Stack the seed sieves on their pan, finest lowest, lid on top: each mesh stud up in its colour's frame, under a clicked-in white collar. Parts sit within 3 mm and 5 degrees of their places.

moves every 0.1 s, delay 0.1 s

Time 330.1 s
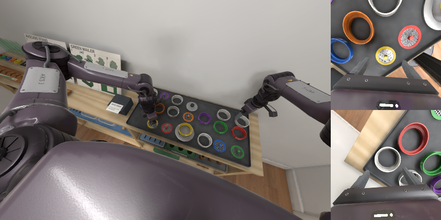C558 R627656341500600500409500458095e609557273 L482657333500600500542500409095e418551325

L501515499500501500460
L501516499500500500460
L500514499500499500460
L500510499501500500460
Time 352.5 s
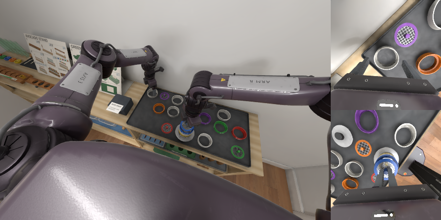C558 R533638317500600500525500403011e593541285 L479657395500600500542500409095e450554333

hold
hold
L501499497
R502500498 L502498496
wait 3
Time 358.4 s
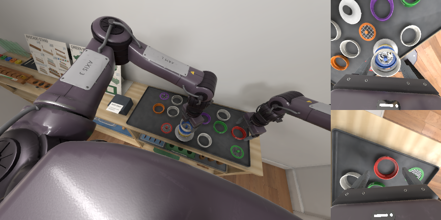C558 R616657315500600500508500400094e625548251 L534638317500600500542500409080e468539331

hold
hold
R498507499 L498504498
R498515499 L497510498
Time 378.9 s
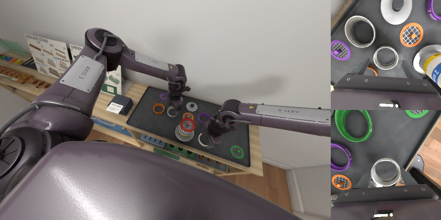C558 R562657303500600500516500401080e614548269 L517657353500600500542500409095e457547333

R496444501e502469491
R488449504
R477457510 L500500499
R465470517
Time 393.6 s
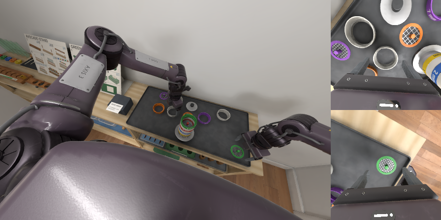C558 R606657288500600500516500401095e632550229 L517656353500600500542500409095e457546334

hold
hold
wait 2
R498498500
R497498501
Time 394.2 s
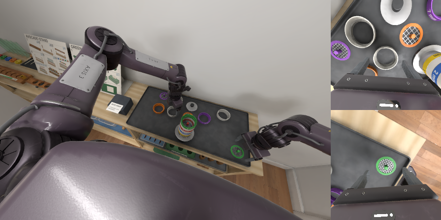C558 R606657288500600500516500401095e632550229 L517657353500600500542500409095e458546334

hold
hold
hold
R499507499500500500460
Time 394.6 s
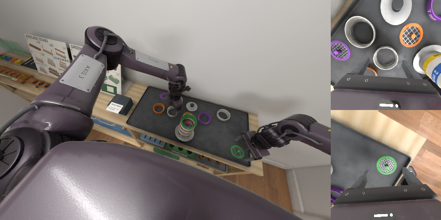C558 R606657288500600500516500401095e632550229 L517657353500600500542500409095e458546334

R499515500500500500460
R499517500500500500460
R499514500500500500460
R499509498500500500460
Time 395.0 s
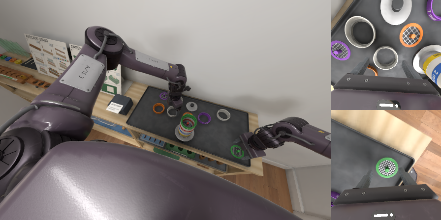C558 R606663288500600500516500401069e631552231 L517657353500600500542500409095e458546334

R499505499501500500470
R499502499
hold
hold
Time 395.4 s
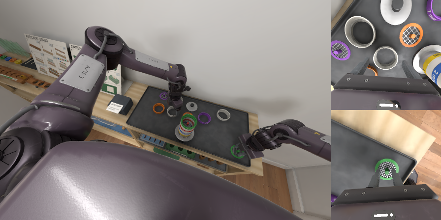C558 R606665288500600500516500401032e631553232 L517657353500600500542500409095e458546334

hold
hold
R499499499500500499476
hold
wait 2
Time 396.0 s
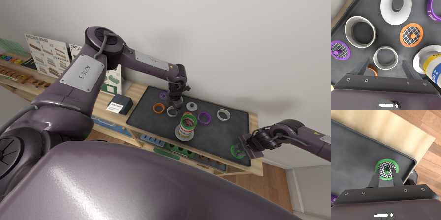C558 R606665288500600500516500401032e631553232 L517657353500600500542500409095e458546334

hold
hold
hold
hold
R498493500500500500496
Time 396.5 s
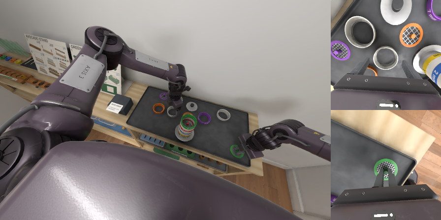C558 R606665288500600500516500401012e631553232 L517657353500600500542500409095e458546334

R496481501
R491471502
R484466505
R475465508
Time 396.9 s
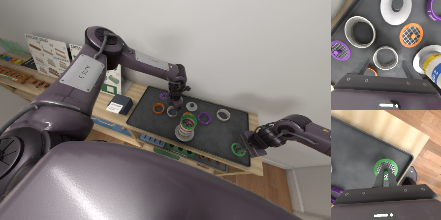C558 R603656289500600501516501401012e632551230 L517657353500600500542500409095e457546334

R467465512e495488523
R462465515e493484530
R458466516
R456469516e486482538
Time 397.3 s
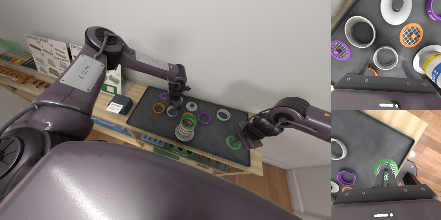C558 R589641295500600500516500401012e630546238 L517657353500600500542500409095e458546334

R454471516e480471541
R454471517e475469541
R453473518e472471539
R452477518e468475538
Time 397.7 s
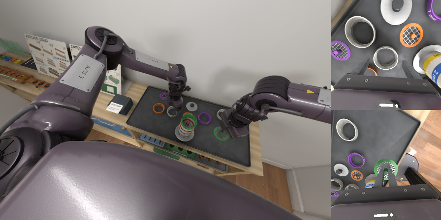C558 R570628302501600500516500401012e622535254 L517657353500600500542500409095e458546333

R451481518500500501500e466482536
R451486519
R452491518
R457495516
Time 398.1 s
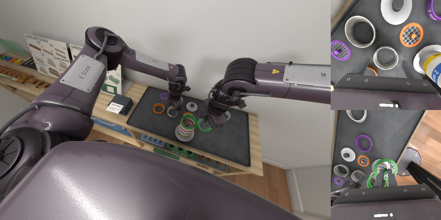C558 R549621311500600500516500401012e608527270 L517657353500600500542500409095e458546333

R463498514
R472500510
R484501504
R494500501
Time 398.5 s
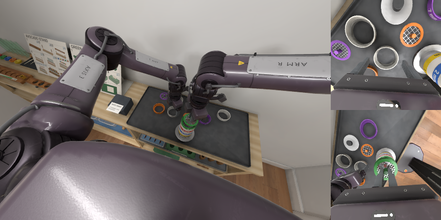C558 R534621316500600500516500401012e595527280 L517657353500600500542500409095e458546333

hold
hold
hold
hold
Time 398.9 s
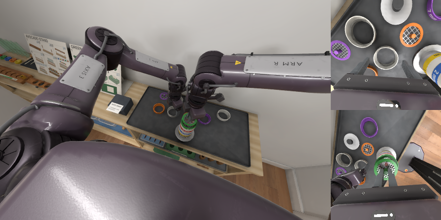C558 R533621317500600500516500401012e594528281 L517657353500600500542500409095e458546333

hold
hold
R501500498
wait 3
R501505498 L500507499
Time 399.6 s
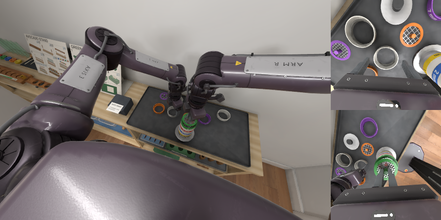C558 R534621317500600500516500401012e594528281 L517657353500600500542500409095e458546333

R501510497e498503502 L500515499
R501512498 L500516499
R501510499 L500513499
R500508499 L500509499
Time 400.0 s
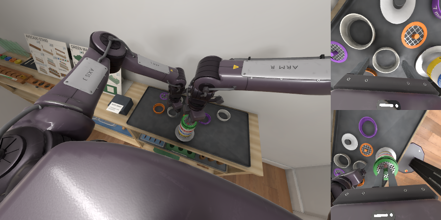C558 R534625316500600500516500401012e594529282 L517662353500600500542500409095e459549333

R500506498 L500505499
R500504498 L499502498
R500502498
R500501499
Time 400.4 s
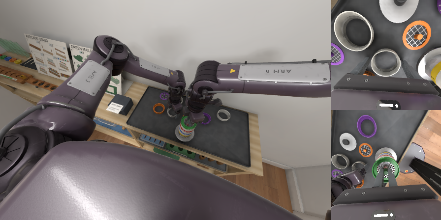C558 R534628316500600500516500401012e594531282 L517665353500600500542500409095e460551333

hold
hold
R500501499500500500540 L500499499500500500476
R500500499500500500540
R500499499500500500540
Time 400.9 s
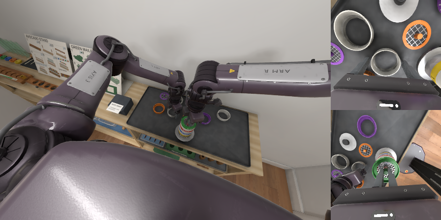C558 R534628317500600500516500401012e593531283 L517665353500600500542500409095e460551333

R500499499500500500540
R500498498500500500540 L500499499
R500497498500500500540
R500496499500500500536 L500499499
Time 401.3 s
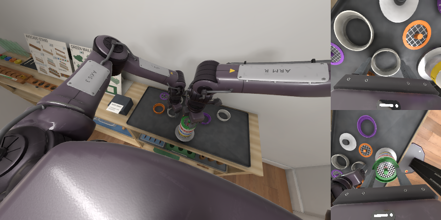C558 R534628316500600500516500401066e593530283 L517665353500600500542500409080e460551333

R500494499
R503490501 L500497499
R507487504 L500495499
R514487509500501500500
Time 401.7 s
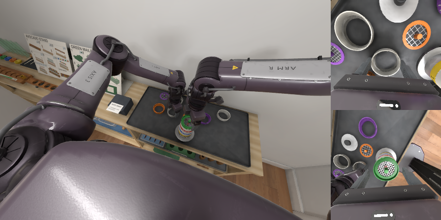C558 R535625317500600500516500401095e594529282 L517664353500600500542500409080e460551333

R522490514500502500500 L500496498
R529497518500502500500 L501487497
R531504520500502500500 L502474495
R531515520501502500500 L503460493e496476499
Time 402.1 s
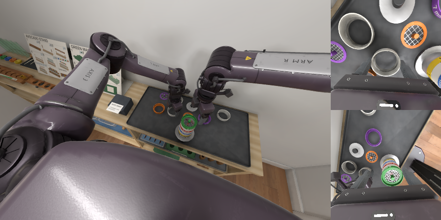C558 R545622324500600499514499401095e598527279 L518660352500600500542500409080e459549333

R529526519501502500500 L503451491
R527536517500502500500e501518505 L504447488
R526541516500502500500e497522508 L506447486
R523543515501502500500e497526508 L507448483
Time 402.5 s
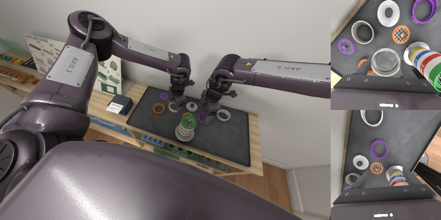C558 R558635333500600499511499401095e600533279 L519639348500600500542500409080e455537333

R521543513501502500500e495526508 L509450478
R518538511 L512460472
R514531509501501499500 L515472467e512485495
R508520505 L518486462e519483493
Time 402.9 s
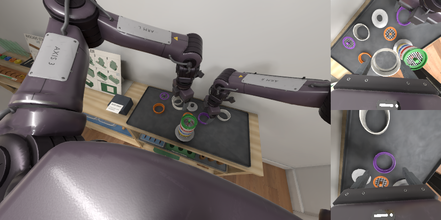C558 R567653339500600499509500400095e598543282 L524619338500600500542500409080e454527330

R504509502 L519497459e523489494
R501503499 L518504459
L516507464
R499499499 L509507477
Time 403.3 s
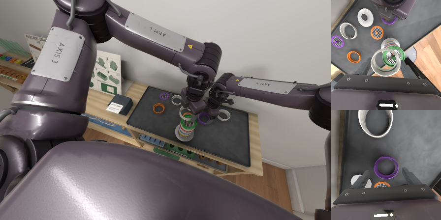C558 R568657340500600500508500400095e597547284 L532619321500600500542500409080e462522328

L504503489
hold
L499500498
hold
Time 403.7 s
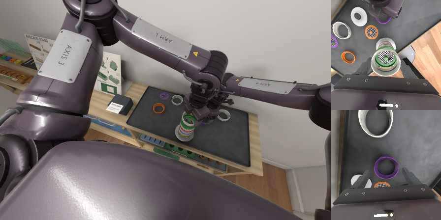C558 R568657340500600500508500400095e597547283 L534620317500600500542500409080e466524327

hold
R499507499 L499505499
R499515499 L498510499
R499517499 L498511499
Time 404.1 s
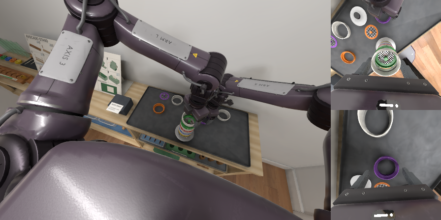C558 R568659340500600500508500400095e597548284 L534622317500600500542500409080e466524328

R500514499 L499509499
R500510498 L499509499
R500505498 L499510499
L499509499
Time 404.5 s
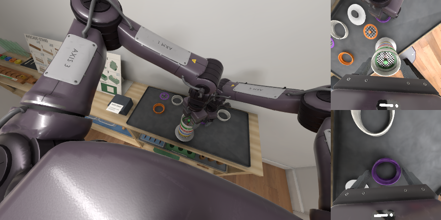C558 R568665340500600500508500400095e595552284 L534627317500600500542500409080e467527328

R499500499 L498510499
L498511499
hold
L499506499e504501499
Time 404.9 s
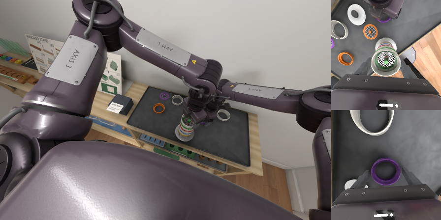C558 R568666340500600500508500400095e595553285 L534627317500600500542500409080e467528330

L499502499
L499501499
hold
hold
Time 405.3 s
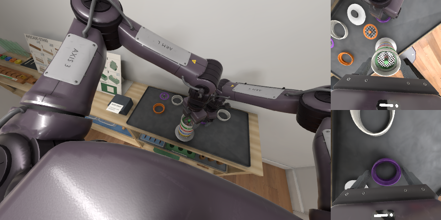C558 R568665340500600500508500400095e595553285 L534627317500600500542500409080e467527328

hold
R500500499500500500477 L499500499500500500515
hold
L500499499
R499499499
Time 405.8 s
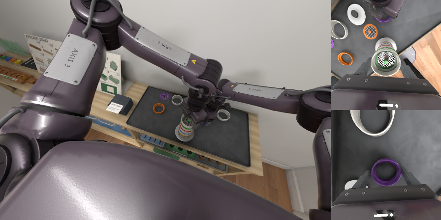C558 R568666340500600500508500400082e595553285 L534627317500600500542500409085e467527329

L499498498
L499497498
L499496499
L499494500
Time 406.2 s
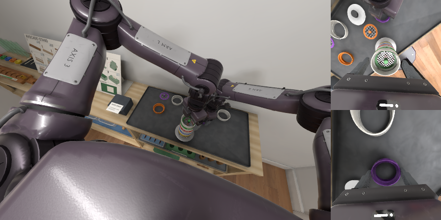C558 R568666340500600500508500400080e595553285 L534626317500600500542500409095e467527328

R499497499 L499489500
R499493499 L498484503
R498483498 L492484514500498500500
R496472496 L487488528500496500500
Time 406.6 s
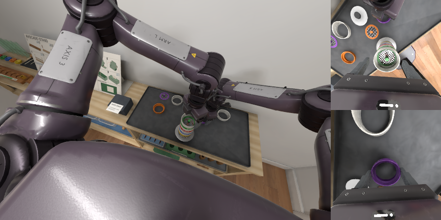C558 R568664340500600500508500400080e595552284 L533621318500600500542500409095e465525328

R493459495 L481493540500494500500
R491450494e505471494 L478498547500493500500e482499501
R489446493e504468493 L477505549500493500500
R487446491e502470493 L478511548501493500500
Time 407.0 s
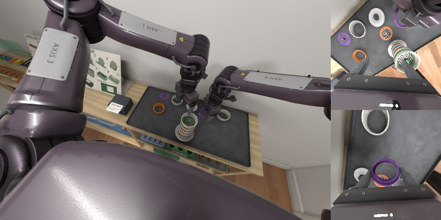C558 R565645338500600501508501400080e599542281 L525619337500600499550499414095e457523328

R485447489e500473493 L479519546501494500500
R482450486e499475493 L481525544500494500500
R476456483e497478494 L481529542500494500500
R470465479e492478497 L482531541501494500500
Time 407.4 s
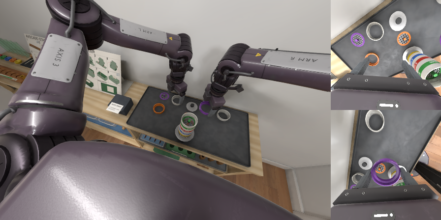C558 R558622333500600501508501400080e601529277 L517628357500600499558499419095e453528330

R464479474e487481500 L482533539501495500500
R460491472e486489504 L483533538501495500500e509533506
R461500473e487499508 L483533538501495500500e512537505
R467504477e489503509 L484533537501495500500e518538502
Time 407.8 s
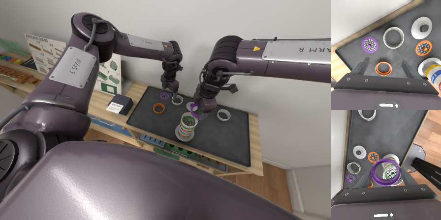C558 R542614322501600501508501400080e597521277 L509643375500600499565499424095e455538333

R478505484e492504507 L486531533501495500500e522536500
R490502492 L489526527501495500500e524534497
R497500496 L494515517e520525496
R500500497500500501500 L498506506e513515497
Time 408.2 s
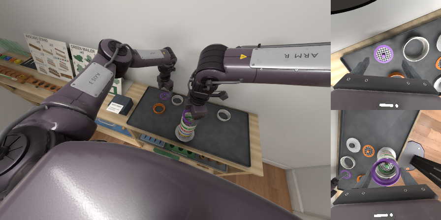C558 R534616317501600500508500400080e593521279 L503656389500600499570500429095e463553332

L499501500
hold
R500499499
L500499498
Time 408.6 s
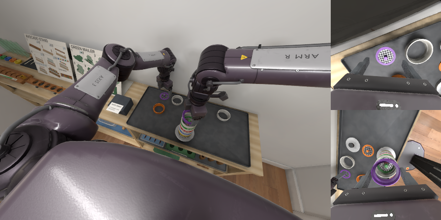C558 R534616317500600500508500400080e593522279 L502657391500600500570500429095e464556332

R500500499 L500501498500500500460
R501505498 L500507498500500500460
R501510498 L499514498500500500460
R501511498 L499516497
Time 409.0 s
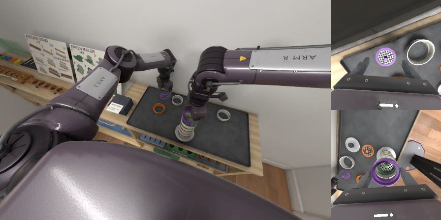C558 R534618316500600500508500400080e593522280 L502659391500600500570500429095e465558332

R501509499 L500513498
R500507498 L499509498500500500460
R500505498 L499505497500500500463
R500504498
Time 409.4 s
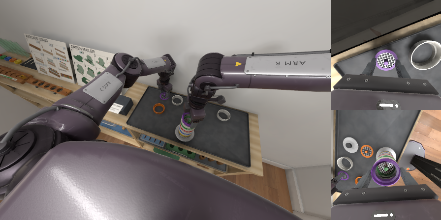C558 R534622316500600500508500400080e593525280 L502665391500600499570500429055e468563331

R500502499
R500501499
hold
hold
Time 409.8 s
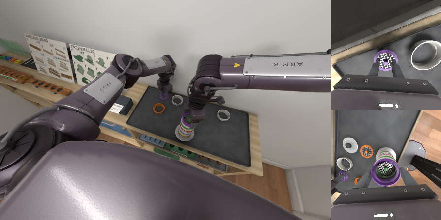C558 R534623317500600500508500400080e593525281 L502665391500600500570500429032e469563331

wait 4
L499499496
hold
hold
hold
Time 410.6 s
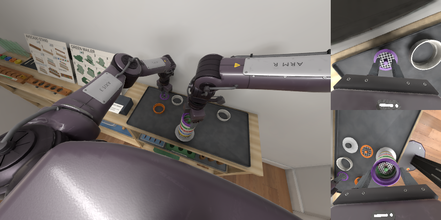C558 R534623317500600500508500400080e593525281 L502666391500600500570500429032e468563331

R500501499500500500515 L500498498500500500476
R500500499
hold
R500499499 L499499497
hold
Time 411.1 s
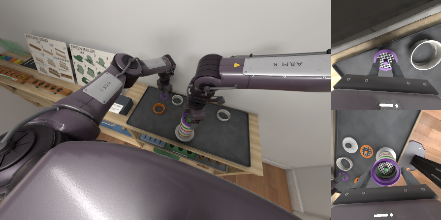C558 R534623316500600500508500400095e593525281 L502665391500600499570500429032e469563331

R500497498
R500496498
R501494499
R501490499 L500496497501500500496
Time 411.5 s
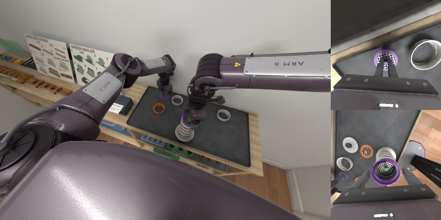C558 R534622316500600500508500400095e593525281 L502665390500600499570500429012e468563331

R503486500 L500493497
R512486503 L500483494
R522489508 L501474490
R532496512 L506465482499501500500
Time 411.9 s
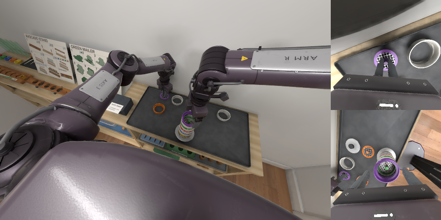C558 R536617317500600500508500400095e595522278 L502662390500600500570500429012e465560332

R539504515e513501491 L511460473e482471503
R543513517e513505493 L514458467500502500500
R545520518e512510496 L515460462500503500500
R545526518 L516462460
